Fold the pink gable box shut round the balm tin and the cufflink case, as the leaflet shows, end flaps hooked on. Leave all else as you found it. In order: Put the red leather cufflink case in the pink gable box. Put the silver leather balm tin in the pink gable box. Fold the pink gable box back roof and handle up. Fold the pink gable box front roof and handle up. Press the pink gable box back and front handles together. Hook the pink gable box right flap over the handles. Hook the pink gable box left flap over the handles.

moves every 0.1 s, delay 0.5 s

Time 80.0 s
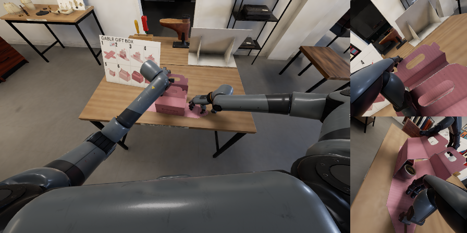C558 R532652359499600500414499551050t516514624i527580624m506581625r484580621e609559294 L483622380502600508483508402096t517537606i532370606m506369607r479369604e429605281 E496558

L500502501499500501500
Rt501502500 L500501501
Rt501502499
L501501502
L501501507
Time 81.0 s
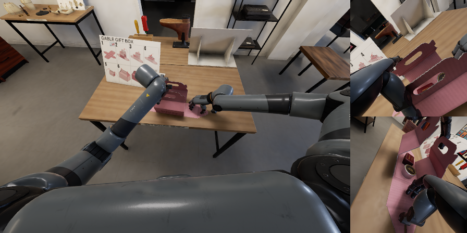C558 R532652359499600501414499551050t517513623i527580624m506580625r484580621e609559293 L481622369500600500483500402096t517537606i532370606m506369607r479369604e427607278 E496558

hold
Li500499500
Lt501494506i499504504m500504505r500504505
Lt500485512m500507506r501510507
Lt499480513i499504505m500510506r501512507
Lt496481509i499504504m500509505r501512506
Lt497470509i499505504m500508505r501513505
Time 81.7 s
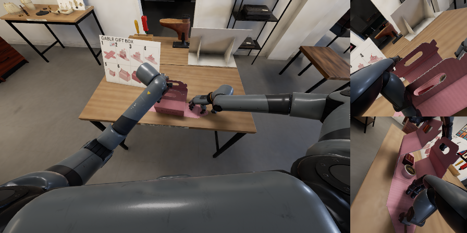C558 R532652359499600501414499551050t517514624i527580624m506580625r484580621e609559294 L481622371500600500483500402096t517537606i532371606m506369607r479369604e428607279 E496558

Lt498468507i499505504m500508505r501513505
Lt500477504i499510505m500509504r501513504
Lt500489501i499513506m500509504r501512503
Lt500499500i499513505m500509503r501511503
Lt499500500i499513504m500509503r501510502
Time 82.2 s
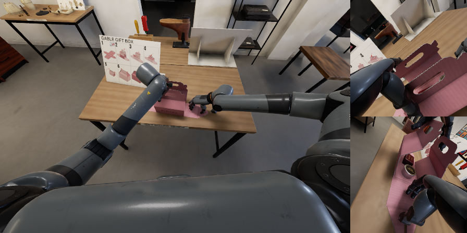C558 R532652359499600501414499551050t517514624i527580624m506580625r484580621e609559294 L481622371500600500483500402096t514510622i531377613m506381616r481386614e428607279 E496558

Lt500496500i499512504m500510503r501510502
Lt501492500i499511503m500510503r501510502
Lt502491499i499511502m500510502r501510501
Lt502490499i499511502m500510502r501510501
Rm500500499 Lt502492498i499510501m500510501r501510501
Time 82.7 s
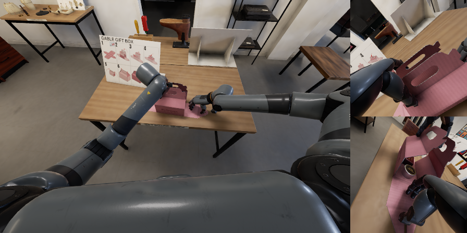C558 R532652359499600501414499551050t517514624i527580624m506580625r484580621e609559294 L481622371500600500483500402077t514488626i529395621m506395622r483405619e428607279 E496558

L501501502i499510501m500510500r501509501
Li499510501m500510500r501509501
Rm500500501 L501501501t501496498i499509500m500510500r501509500
Lt501494498i499510500m500509500r501510499
Lt501491498i499510500m500510500r501511498
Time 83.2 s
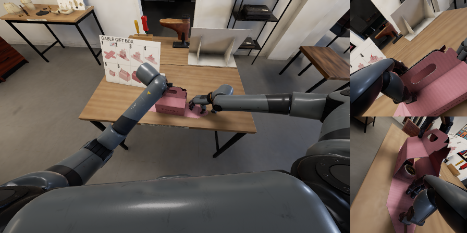C558 R532652359499600501414499551050t517514624i527580624m506580624r484580621e609559294 L481622371500600500483500402047t515476625i527413625m506412626r484420622e428607279 E496558

Lt502487497i499509500m500510499r501512497
Lt503486496i499509499m500510499r501512496
hold
Rt500502500
hold
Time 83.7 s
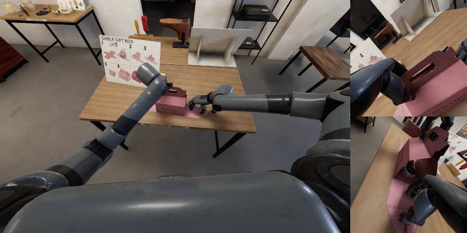C558 R532652359499600501414499551050t517514624i527580624m506580625r484580621e609559294 L481622371500600500483500402026t517470623i526429626m506427626r486434622e428607279 E496558

Rm500501500 L501500500t498512504r499490503
L501499498t496520505r499487504
L501499496t496522504r499487504
Lt497514502r500495501
Lt501496499r500503499
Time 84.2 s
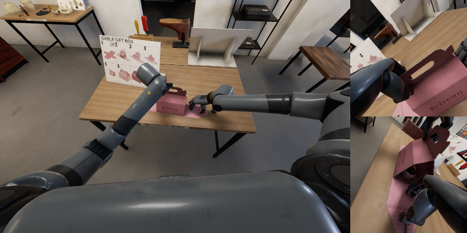C558 R532652359499600501414499551050t517514624i527580624m506580625r484580621e609559294 L481623371500600500482500402006t519460621i525437625m506437625r487444619e428607279 E496558

L500501501t503482496r500506498
Lt504478495
Lt503483495
Lt503488496m500500499r500501500
Lt501495499
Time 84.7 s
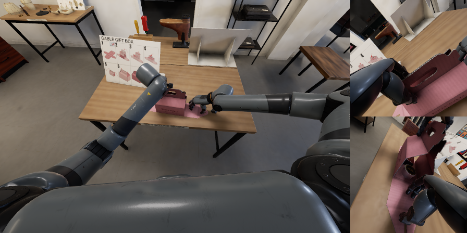C558 R532652359499600501414499551050t517514624i527580624m506580625r484580621e609559294 L482622370500600500483500402028t514482626i525437625m506437625r486432622e428607278 E496558

Lt499504502m500500498
Rt500501500 Lt497513505m500501499
Lt496520505
Lt496520503m500500501
Lt499506500m500500501
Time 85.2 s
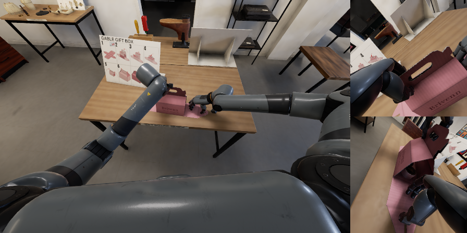C558 R532652359499600501414499551050t517514624i527580624m506580625r484580621e609559294 L482622370500600500483500402007t519460621i525437625m506437624r486436621e428607278 E496558

Lt501493498
Lt502490497
Lt502488497
Lt503487496
Lt503486496
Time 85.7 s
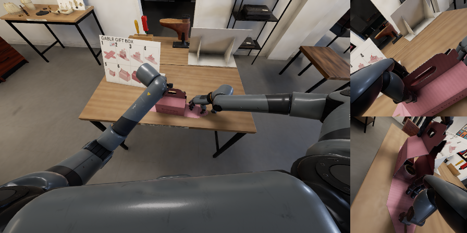C558 R532652359499600501414499551050t517514624i527580624m506580625r484580621e609559294 L482622370500600500483500402029t514483626i525437625m506437624r486437621e428607278 E496558

Lt503488497
Lt501494500
Lt500502503
Lt498510504m500501500
Lt496517504
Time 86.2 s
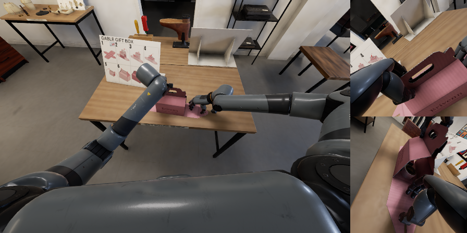C558 R532652359499600501414499551050t517514623i527580624m506580624r484580621e609559293 L482622370500600500483500402012t518465622i525437625m506437625r486437621e428607278 E496558

Lt496518501
Lt498508499
Lt501495497
Lt502489498
L501503501500501500500t502489498
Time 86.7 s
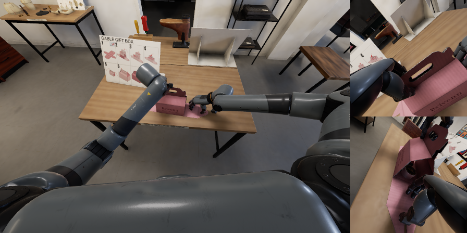C558 R532652359499600501414499551050t517514623i527580624m506580624r484580621e609559293 L482622370500600500483500402017t517471625i525437625m506437625r486437621e428607278 E496558

R501507499t501501500 L500509501500503500500t503486498m500499500
R504503499502500503500 L500514501500504500500t503486498
R510493498505499509500 L499516501500504500500t503489499e493501497
R517485499507498513500t500499500 L499516501499505500500t501498501
R520484500507499514500m500499500e516490479 L499515500499504500500t499509502
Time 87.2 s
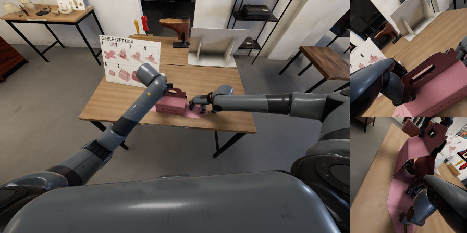C558 R532652359499600501414499551050t517514623i527580624m506580624r484580621e609559293 L482622370500600500482500402018t516472624i525437625m506437625r486437621e428607278 E496558

R521487499507499512500 L499515499500503500500t497520503
R523492498507498512500 L499512499500502500500t497520502
R526494499507498514500 L499507500t495519500
R526501499507498515500
R524510500508498515500
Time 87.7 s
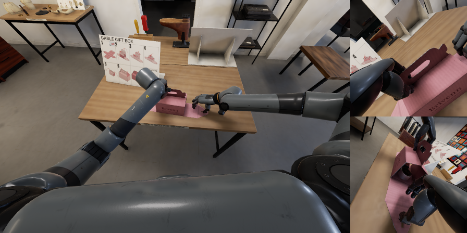C558 R538647359483598509415481549049t517514623i527580624m506581625r484580621e614554287 L481628370500600500474500403007t519461623i525437625m506437625r486437621e425607276 E496558

R516511499505499510500e495535480
hold
Lt500499500
R499501501500500500500 Lt500496500i500499500
hold
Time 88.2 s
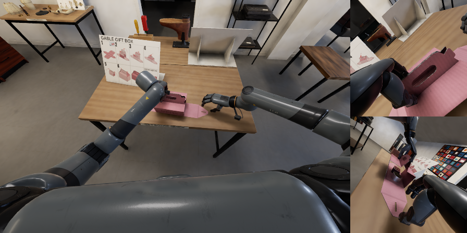C558 R551645359459588523422453542049t517514623i527580624m506580625r484580621e619571269 L481631370500600500472500404033t514486624i525437625m506437625r486437621e424608276 E496558

Lt499496500
hold
R500500500 Li500501500
Lt503494499m500502500r500502500
Lt503485498i500505499m500502499r500505500
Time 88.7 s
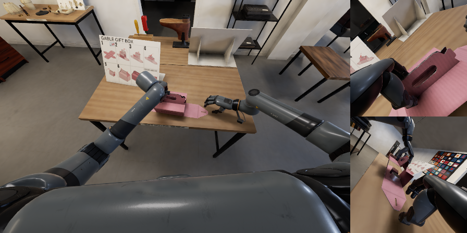C558 R552647359456586524424450541049t517514623i527580624m506580625r484580621e618576267 L481631370500600500472500404033t514486624i525436625m506437625r486437621e425608275 E496558

Lt504473495i499511497m500505498
Lt504466490i499517494m500508497
Lt504475491i499515494
Lt502485495i499513495m500508498r500503500
Lt501489496i499511496m500505499r500505500
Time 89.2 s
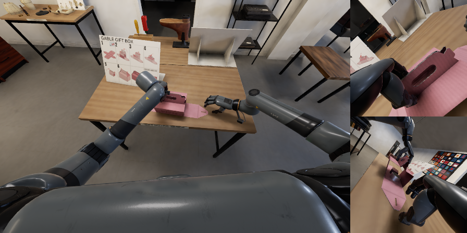C558 R552647359456587524424450541049t517514623i527580624m506580625r484580621e618576267 L481631370500600500472500404026t515481623i525437625m506438624r486439621e425608275 E496558

Lt501490497i499510497r501506500
Lt501494498i499507498m500503499r500505500
Lt500499500i500504499m500501500
L499502500t499502501i500502500m500500501
Lt499504501i500500501m500499501
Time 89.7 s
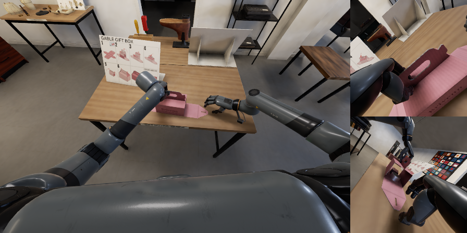C558 R552647359456587524424450541049t517514623i527580624m506580625r484580621e618575267 L481631370500600501473501404000t517461620i524446622m506447622r487444621e425608275 E496558

Lt499504501m500498501
Lm500500501r500502500
Lt500502501
hold
Li500499500
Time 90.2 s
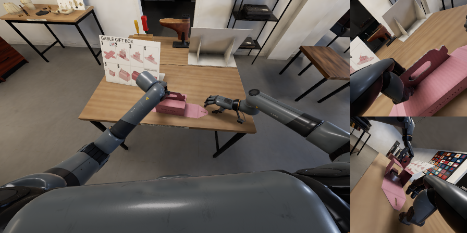C558 R552647359456587524424450541049t517514623i527580624m506580625r484580621e618575267 L481631370500600500472501404001t516464622i524447623m506447623r487449621e425608275 E496558

Lm500499500
Li500501500
Lt500490498i499507498m500503499r500502499
R501500500 Lt502478492i499513494m500507497r500504498
Lt504469486i499517491m500509495r500504498
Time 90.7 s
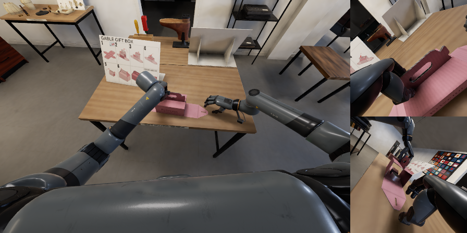C558 R552647359456587524424450541049t517514623i527580624m506580625r484580621e618575267 L481631370500600500472500404004t516468623i524447624m506447624r487450621e425608275 E496558

Li499517491r500505498
R500500501 Lt504471486i498519491m500508496r500505497
L499501500r500506497
hold
Lr500505498
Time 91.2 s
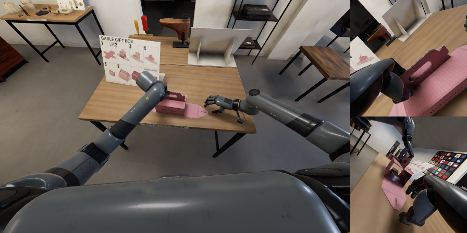C558 R552647359456587524424450541049t517514623i527580624m506580625r484580621e618575267 L481631370500600500472500404000t516463622i524449623m506450622r487451621e425608275 E496558

L494497501499500496500
L488492502498500490500
R500500500 L484493503497500487500
L484496503497500487500
L489498502499500491500
hold
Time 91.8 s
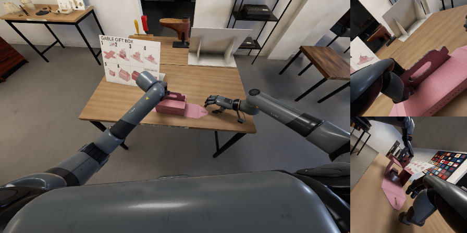C558 R553647359456587524424450541049t517514623i527580624m506580625r484580621e618576267 L481631370501600500472500404000t516463622i524450624m506450623r487452621e424608275 E496558

hold
Lt503471487
hold
hold
R500499499
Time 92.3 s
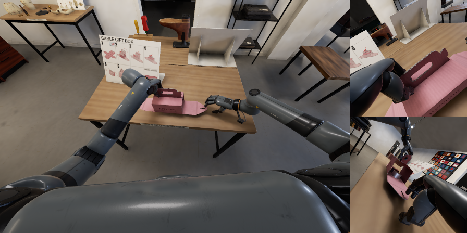C558 R553647359456587524424450541049t517514623i527580624m506580625r484580621e618576267 L476628371520598497472503404000t516463622i524449624m506451622r487453620e421608272 E496558

hold
hold
hold
R485500507500499500500
R470501514500497500500
R468500513 Lt502471486
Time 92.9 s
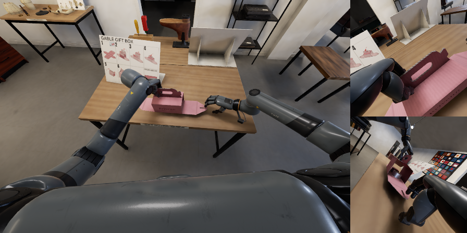C558 R553647358456587524424450541049t517514623i527580624m506580625r484580621e618575266 L476628371520598497472503404000t516463622i524449624m506451622r487453620e421608272 E496558

R474498509500500500500
R485492505500504500500
R494484503501507500500 L501501499500500500500
R501476504501508500500 L506502498500500505500
R501471504500507500500 L512503498501500511500
R494468506500506500500 L514503498503500513500
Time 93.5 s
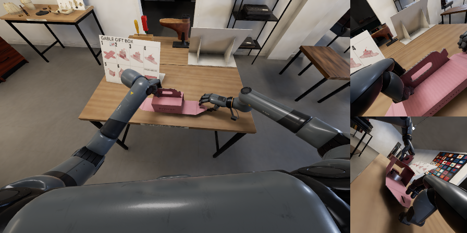C558 R542647363455587522423450539049t517514623i527580624m506580625r484580621e614578273 L476628371520598497472503404000t516463622i524449624m506451622r487453620e421608272 E496558

R485469508500506499500 L514504498503500512500
R483476507500506499500 L509505498501501507500
R484482505500505499500 L503506499t502472487r500506497
R485486504499504500500 L500506500
R488487505499503499500 L500505500500500500500
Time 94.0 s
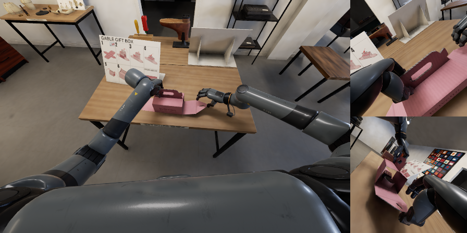C558 R539635366458587528428450548049t517514623i527580624m506580625r484580621e618566274 L479629371509600498472501404000t515463622i524449624m506450622r487453620e423608275 E496558

R494492503500502499500 L500504500
hold
hold
hold
R486495502499502500500 L501501501503500500500
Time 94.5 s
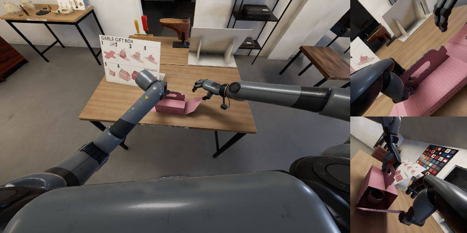C558 R530624368462587530432451555050t517514623i527580624m506580625r484580621e615544286 L481631370500600500472500404000t515463622i524449624m506450623r487452621e425608276 E496558

R474490503499505499500 L501500503507500499500
R470489505499506498500
R470491505498506498500e463464529 L499501501502501500500
R473493506498505498500e462469526
R477495506499505498500
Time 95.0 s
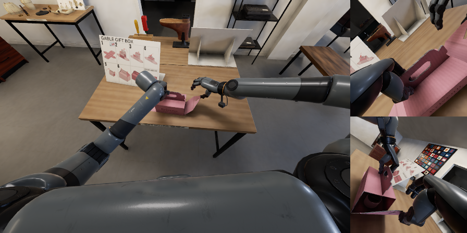C558 R529623369463588531433452557050t517514623i527580624m506580625r484580621e612539290 L481631370500600501472501404000t515463622i524449624m506450623r487452621e424608275 E496558

R481499504
R484500503
R487503502
R488505502
R491504502 L500501500500500500500
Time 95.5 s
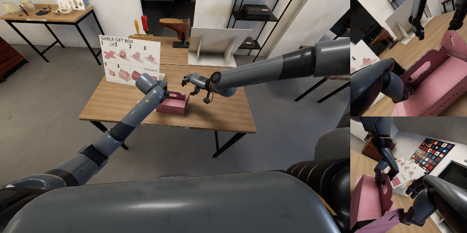C558 R514618371469589532438455565050t517514623i527580624m506580625r484580621e594523304 L482631371501600507472507404000t515463622i524449624m506450623r487452621e424609274 E496558

hold
hold
hold
Rt500501501e493495502
Re483487504
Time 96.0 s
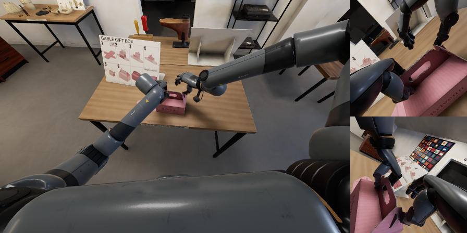C558 R506619373470590532439456566050t517513623i527580624m506580625r484580621e587523308 L482631371501600507472507404000t515463622i524449624m506450623r487452621e424609274 E496558

Re477484505
R498500500e474483505
Re470483505
Rt501502500e466483504
R499500501t501501500i500499501m500499500r500499500e464485503 Lt501476490i499516492
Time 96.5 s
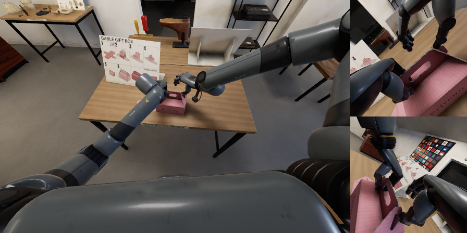C558 R506619373470590532439456566050t516513624i527580624m506580625r484580621e583519309 L481631371501600507472507404000t515463622i524449624m506450623r487452621e424609274 E496558

R506493500t501506500i499494501m500493500r501493500e480485497 Lt500488496i499508497m500503498r500503499
R517485497t501511499i499489500m500490500r501489500e504484490 Lt500501500i500499500m500499500r500499500
R522485493498497497500t501510500i499494500m500495500r500495500 L499500500
R520490491495492494500t500505500i500495500m500496500r500495499 L500498500t500501500i500499500m500498500r500498500
R517494490493490492500t500499500i500499500m500499500e527493485 L500493500t500502500i500498500m500498500r500498500
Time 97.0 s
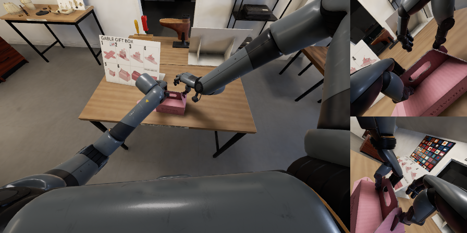C558 R506619373470590532439456566050t516513624i527580624m506579625r484580621e567510311 L482631371501600507472507404000t515463622i524449624m506450623r487452621e424609274 E496558

R515494488493489491500t500507498i499494499m500496499r500498500e530497485 L500485500t500503500i500497500m500496500r500496500
R516493488493489491500t500502500i500499500m500499500e535502484 L500473500t500510500i501487500m500488501r499490500
R516494487493489491500t500501500e545514482 L500464500t501514501i502483501m500486501r498480500
R512498486492490492500 L492469501501503499500t501517501i502480500m500484501r498477500
R514497491494492492500 L482482503503508497500t501513501i501485500m500484501r499485500
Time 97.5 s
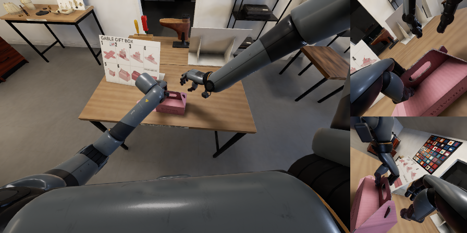C558 R515613369475594523429465562031t517523624i526570625m506570625r485570621e575503304 L481629371501600507472507404002t515466623i524446624m506448623r487450621e424608274 E496558

R515494495496494493500e540536482 L475491505503511496500t501507500m500488500r499489500
R505495497497500496500e516513491 L475496505503510496500m500493500
R495498500498507499500e494492502 L477499504503509497500
R490498502499509500500e491492505 L479501504503508497500r500499500
R488499500499510500500 L477504505503509496500
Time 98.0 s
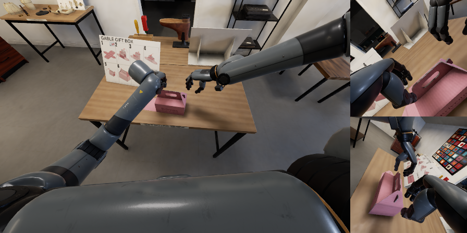C558 R523611362488599508414486549028t517525624i525569625m506569625r485570621e599513294 L478615372504600509466510406042t516484624i526424625m506427625r485425621e420605277 E496558

R486499500499514500500 L472508507504512496500
R484498502499518500500 L467512508505514495500
R483498504500519500500 L466516508505515494500
R481497504500519500500 L466519508506515494500
R482498504500519500500 L468521508506515494500
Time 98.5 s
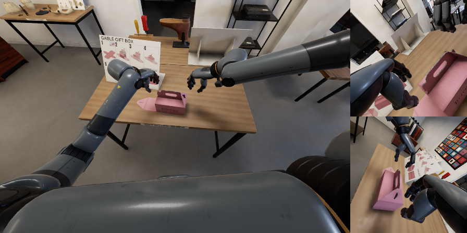C558 R522609361493600505419491558028t517525624i525569625m506569625r485570621e602516293 L466615375512598513451518415050t517487623i527420625m506420624r484420621e412604272 E496558

R482499503500518500500 L471524508505515495500
R482500503499518501500 L474526507505515495500
R483500503499518500500e479503518 L477528507505516495500
R482501503499518499500e478500518 L479531506505516495500
R483502503500517500500e477502517 L483529504505514495500
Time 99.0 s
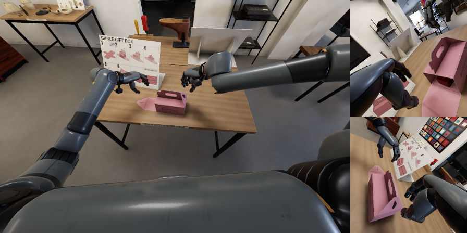C558 R513608363496600506444493583028t517525624i525569625m506569625r485570621e603528298 L448624379527595518432532434050t517487623i527420625m506420624r484420621e403600270 E496558

R488503501500512500500e483503512 L490523502504510496500
R493502501500508499500 L496517501503507498500
R495502500500507500500 L497515501502506499500
R494503500499507500500 L496515502502506499500
R494506502499510499500 L497512500501505499500
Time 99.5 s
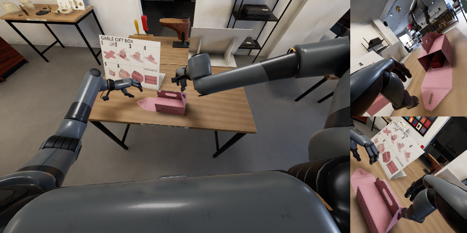C558 R504608364498600505476495597028t517525624i525569625m506569625r485570621e592530307 L436639382542589517420545460050t517487623i527420625m506420624r484420621e408594281 E496558

R492510502500514499500 L500506499
R494516500500513500500
R497520499500507500500
R499523500
R501525500e493511504
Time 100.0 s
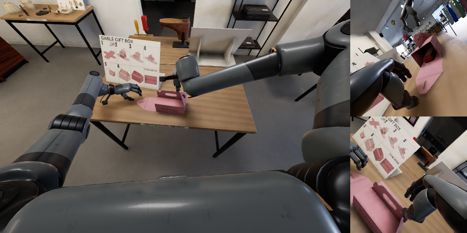C558 R500610365499600504492496600028t517525624i525569625m506569625r485570621e585532312 L435647383548586516418550472050t517487623i527420625m506420624r484420621e416583296 E496558

R501524501 L500501500500500500500e501498502
R500525500
R500520499
R500509499
hold
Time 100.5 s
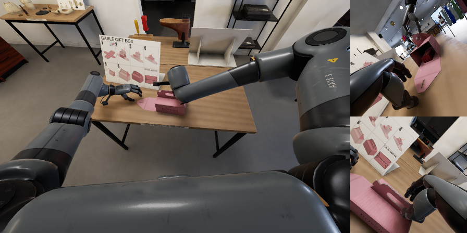C558 R498622365500600504504496600028t517525624i525569625m506569625r485570621e579539316 L435648383547587516418550472050t517487623i527420625m506420624r484420621e417582297 E496558

hold
hold
hold
Rt500502500i500497500m500498500r500497500 L500499499
Rt500505500i499494500m500495500r500495500 L500498498
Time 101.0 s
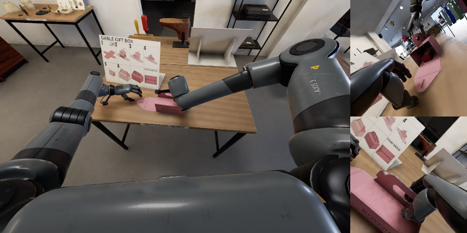C558 R498630365500600504504496600028t517525624i525569625m506569625r485570621e578543316 L435648383547587516418550472049t517486623i527420625m506420624r484420621e416582297 E496558

Rm500495500r500495500 L499497497
Rt500504500i499494500m500495500r500495500 L499497497
Rt500504500i499494500m500495500r500495500
Rt500504500i499494500m500495500r500494500
Rt500504500i499493500m500495500r500494500 L500500500
R500499500t500504500i499493500m500495500r501494500
Rt500504500m500494500r501494500
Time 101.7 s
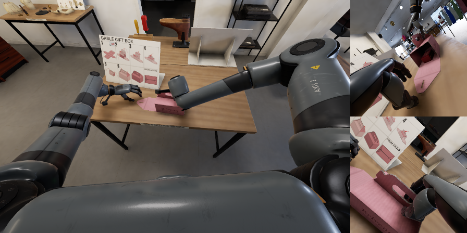C558 R498629365500600504504496600018t517529624i525563625m506564625r486564621e578543316 L434647382547587516418550472049t517487623i527420625m506420624r484420621e414586293 E496558

Rt500504500i500498499m500494500r500495500
Ri500500499
R501499500t501513496i499488496m500497498r500495500
R505496499500500504500t503525489i498480492m500495496
R509492498501500508500t505534482i498475488m500491494
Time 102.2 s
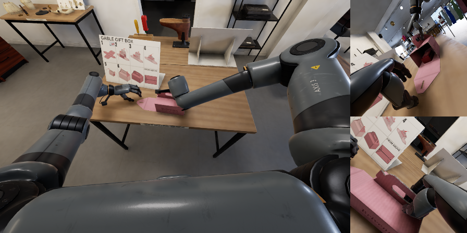C558 R498629365500600504504496600004t517535624i524554626m506557625r487555621e578543316 L434647382547587516418550472049t517487623i527420625m506420624r484420621e414586293 E496558

R512492497502500510500m500492495r501493496
R512494497502500510500t505534482i498475488m500491496r501492496
R507496499501500506500
Ri498474487r500494497
hold
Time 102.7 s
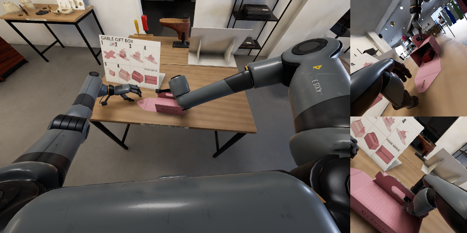C558 R500628365496600504505496600000t517538623i524552625m506552624r487550622e583543314 L434647382548587516418550472049t517487623i527420625m506420624r484420621e414586292 E496558

hold
hold
hold
L500499499
L500498498
